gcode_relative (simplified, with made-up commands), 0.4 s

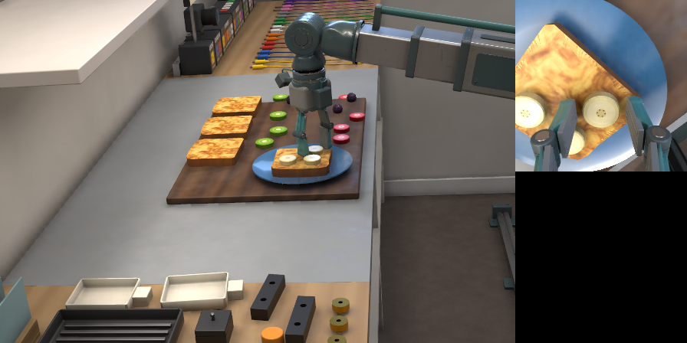R 642 -81 907, 0 0 -100, -71 -71 0, 45. Base. Camera 446 1508 1538, 18 -90 -39, -98 -15 -10

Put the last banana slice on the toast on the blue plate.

G91 G1 X3.2 Y-33.2 Z25.2
